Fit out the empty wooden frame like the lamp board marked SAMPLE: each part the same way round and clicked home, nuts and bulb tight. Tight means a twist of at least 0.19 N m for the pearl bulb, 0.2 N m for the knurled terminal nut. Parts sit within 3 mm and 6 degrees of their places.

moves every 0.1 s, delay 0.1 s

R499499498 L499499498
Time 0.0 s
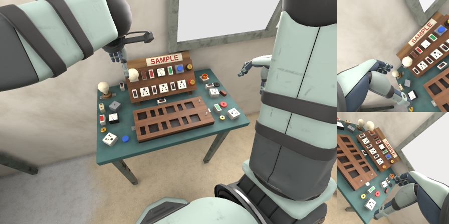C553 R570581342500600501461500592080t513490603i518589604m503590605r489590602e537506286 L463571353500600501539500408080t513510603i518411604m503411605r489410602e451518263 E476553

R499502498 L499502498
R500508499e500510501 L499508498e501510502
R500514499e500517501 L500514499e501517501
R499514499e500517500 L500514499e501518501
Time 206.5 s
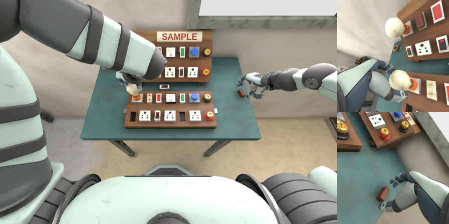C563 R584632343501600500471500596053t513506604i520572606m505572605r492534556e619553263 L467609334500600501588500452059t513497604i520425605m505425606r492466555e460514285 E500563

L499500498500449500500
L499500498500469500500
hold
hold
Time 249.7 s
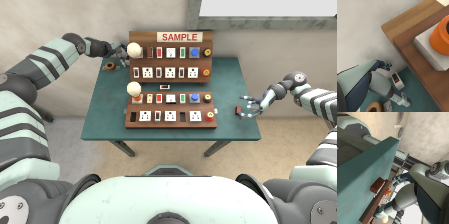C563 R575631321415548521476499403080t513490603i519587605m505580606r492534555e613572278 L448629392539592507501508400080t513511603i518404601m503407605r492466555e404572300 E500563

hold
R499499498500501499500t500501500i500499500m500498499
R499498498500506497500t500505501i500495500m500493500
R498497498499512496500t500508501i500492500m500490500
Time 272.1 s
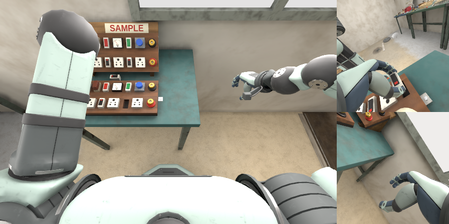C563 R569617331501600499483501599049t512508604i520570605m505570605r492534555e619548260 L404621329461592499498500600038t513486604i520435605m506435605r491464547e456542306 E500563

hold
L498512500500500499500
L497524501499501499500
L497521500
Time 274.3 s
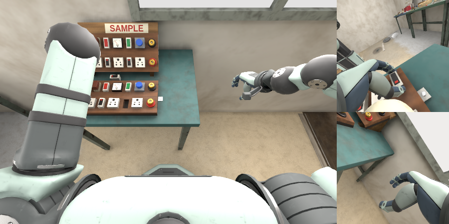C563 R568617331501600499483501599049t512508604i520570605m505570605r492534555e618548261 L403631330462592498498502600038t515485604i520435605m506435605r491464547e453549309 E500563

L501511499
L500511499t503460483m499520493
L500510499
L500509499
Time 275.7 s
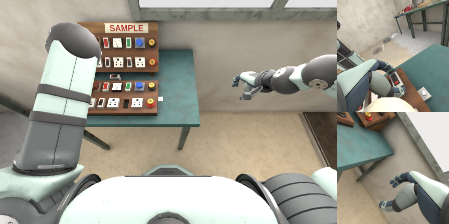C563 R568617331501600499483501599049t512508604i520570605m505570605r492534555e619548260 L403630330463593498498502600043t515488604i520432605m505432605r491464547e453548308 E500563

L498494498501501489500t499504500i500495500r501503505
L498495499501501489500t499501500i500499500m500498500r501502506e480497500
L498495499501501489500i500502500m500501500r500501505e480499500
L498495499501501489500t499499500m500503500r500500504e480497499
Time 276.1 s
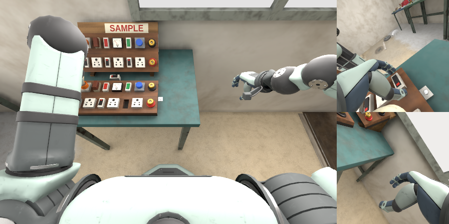C563 R568617331501600499483501599049t512508604i520570605m505570605r492534555e619548260 L403628330475597499500501600053t514492604i520427605m505426605r492466551e448546308 E500563

L498495499501501489500e478497498
L499495499501501489500e477497497
L498495498501501489500e477497496
L498495499501501490500e478498496
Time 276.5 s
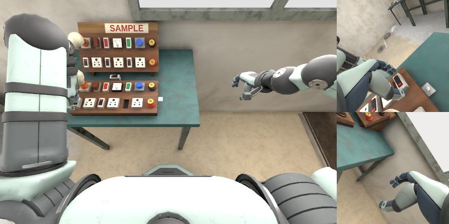C563 R569617331501600499483501599049t512508604i520570605m505570605r492534555e619548260 L403626330491600500501500600050t513492604i520429605m505429605r492466555e439544307 E500563

L499498499501501494500
hold
hold
hold
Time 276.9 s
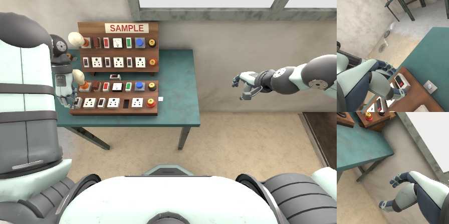C563 R569617331501600499483501599049t512508604i520570605m505570605r492534555e619548260 L403625330500600502503498600050t513492604i520429605m505429605r492466555e434543306 E500563

L500499498
Lt500498500i500501500m500501500
L500500498500500499500t500494500i500505500m500505500
Lt500491500i500508500m500508500
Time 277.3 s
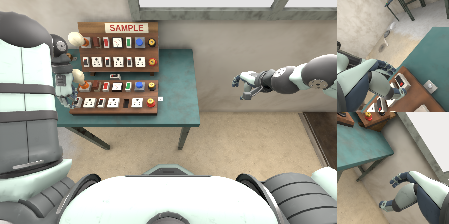C563 R569617331501600499483501599049t512508604i520570605m505570605r492534555e619548260 L403625330500600501503499600048t513491604i520430605m505430605r492466555e434543306 E500563

Lt500490500i500510500m500511500
Lt500495500i500502500m500502500
Lt501479495i499510498m500509498r500500498
Lt499500500i500503500m500502500r500500501
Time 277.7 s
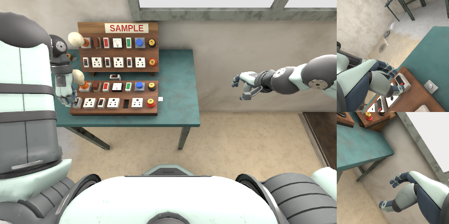C563 R569617331501600499483501599049t512508604i520570605m505570605r492534555e619548260 L403625330501600501503499600026t513478604i519439605m505439605r492466555e433543306 E500563

L499502498t500502500i500501500m500501500r500500501
L499503499t501489496i500507498m500507498r500500499
L500504499t500503501i501500500m500500501r500499500
L500505498r500500501
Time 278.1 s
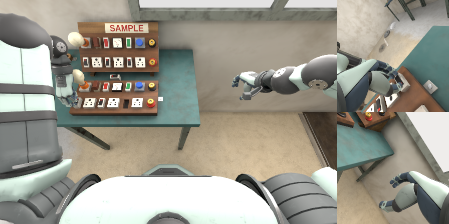C563 R569617331501600499483501599049t512508604i520570605m505570605r492534555e619548260 L403626330501600501503499600014t513472602i519445604m505445604r492466555e433544306 E500563

L500505499500500500500r500500501
L500507499i500497501
L500508499t500501500i500497501m500496502
L500510499i500496501
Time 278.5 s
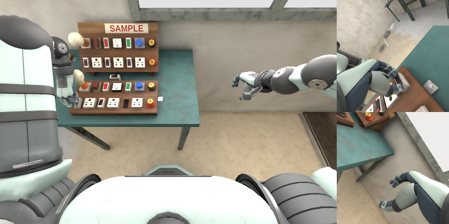C563 R568617331501600500483501599049t512508604i520570605m505570605r492534555e618548261 L403627330500600501503499600023t513479605i520444605m505444604r492466556e433545307 E500563

L500511499m500495502
L500512500i501495502m500494503
L500513500i501494502
L499514500m500493503
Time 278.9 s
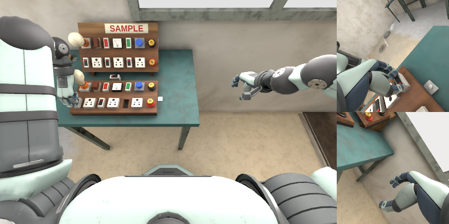C563 R568617331501600500483501599049t512508604i520570605m505570605r492534555e618548261 L403627330499600500503500600022t513479604i520444604m505444604r492466556e432545308 E500563

L499515500i501493502
Lm500492504
Li501493502
Li501492502m500491504
hold
L499515500500499497500m500490504
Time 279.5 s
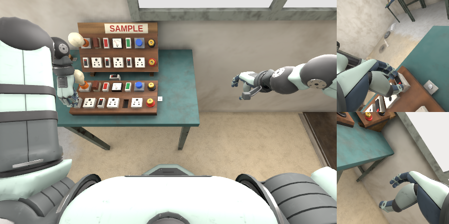C563 R568617331501600500483501599049t512508604i520570605m505570605r492534555e617548262 L402627331500600500503500600023t513479604i520444605m505444604r492466556e432545308 E500563

L499515500498499496500i501491503m500490505
L499515501498500496500m500489505
L498516500498500497500
hold
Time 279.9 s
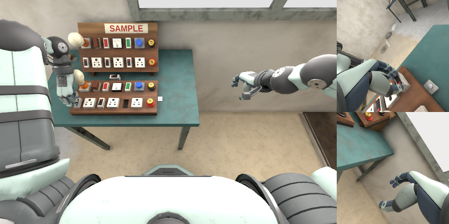C563 R568617331501600500483501599049t512508604i520570605m505570605r492534555e618548262 L402627331502600497503503600023t513479604i520443606m505443605r492466556e427546307 E500563

L499516499500499498500i501492501
L499516499501499498500t500501501m501489505
Lt500502501
Lm501490504
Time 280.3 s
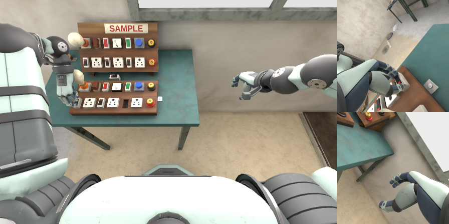C563 R568617331501600500483501599049t512508604i520570605m505570605r492534555e617548262 L402627331504600495503505600023t513478604i520442606m505442605r492466556e425547307 E500563

L498516499499499498500i502492500
L498517500498499497500
L497517499497499497500t500504501
L497517499497500497500t500505501i500502500
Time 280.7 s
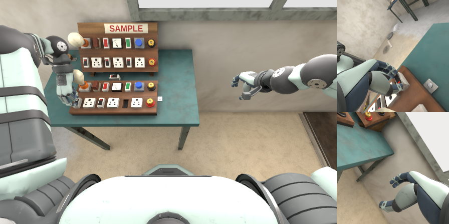C563 R568617331501600500483501599049t512508604i520570605m505570605r492534555e617548262 L402627331505600494503506600026t513477604i521436606m505441605r492466556e422548306 E500563

Lt500506501i499506499m501491504
Lt501500500i498505499m500500501
Lt501494499i498505499m500505499r500500498
Lt502489497i499506498m500508498
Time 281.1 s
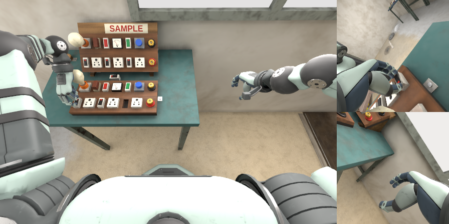C563 R568617332501600500483501599049t512508604i520570605m505570605r492534555e617548262 L402627332508599492503508600024t512476604i520439605m505440605r492466556e419549306 E500563

L499515498t503482495i499509498m500511497r500500497
L500506497501499501500t503479493i499510497m500512497
L501497495503500502500i499510498r500500498
L501495494504501504500t503484495i499508498m500501500r500500498
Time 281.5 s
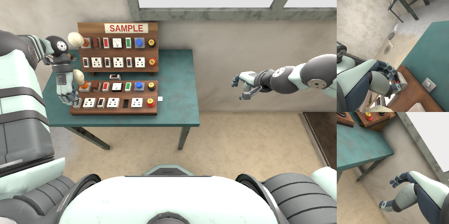C563 R568617331501600499483501599049t512508604i520570605m505570605r492534555e618548261 L402628332507599493502507600017t511475603i520440605m505450602r492466553e421549305 E500563

L502495492505500505500t503493498i500501500m501495502r500500498
L502495493505499504500t501500501i500498501m501496502r500500498
L501497497503500502500t499517505i501495502m501491503r500500505
L500500499501500501500r500500505
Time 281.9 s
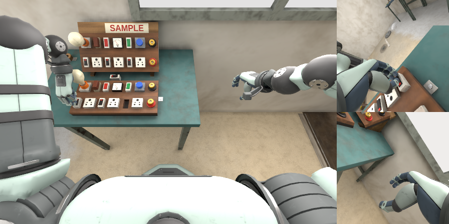C563 R568617331501600500483501599049t512508604i520570605m505570605r492534555e619548260 L403625330502600500502500600004t514464601i519446604m505448603r492466550e431544306 E500563

L499501499
hold
hold
L500501498
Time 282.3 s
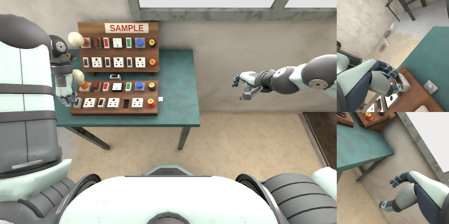C563 R569617331501600499483501599049t512508604i520570605m505570605r492534555e619548260 L403626330501600501502499600024t512479605i520442605m506442605r492466555e433544306 E500563

R500499499 L500502499
L500504499
L500505499
L500505499
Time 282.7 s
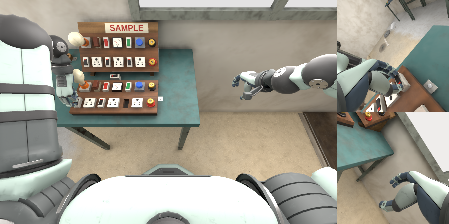C563 R569617331501600499483501599049t512508604i520570605m505570605r492534555e619548260 L403626330501600501502499600024t512479605i520442605m506442605r492466555e433544307 E500563

L500507499
L500508499
L500510499i500499500m499499502
L500511500
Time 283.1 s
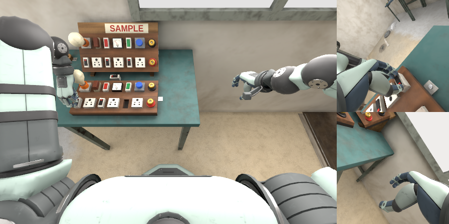C563 R568617331501600500483501599049t512508604i520570605m505570605r492534555e618548261 L403627330500600501503499600024t512480605i520443605m506443604r492466555e433545307 E500563

L500513500t501500500
L500514500i500498501m500498503
L500515500
Lm500497504
